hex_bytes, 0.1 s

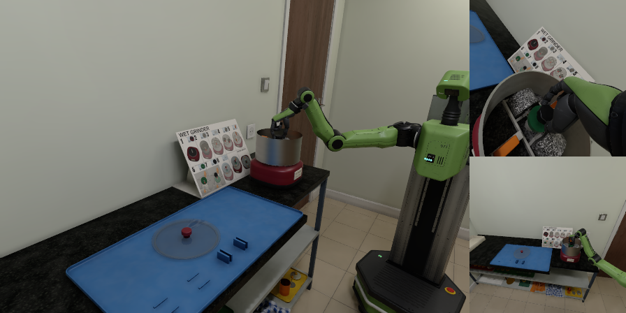R 221 342 1308, 0 100 0, -99 0 16, 15, tips 2 26 124, 27 67 125, 6 44 70, -10 41 62. Base. Camera 569, 1 33 95, 100 -3 0

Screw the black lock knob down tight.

802800805800800800F598187F97FE7F080480A800800800800800800800800800
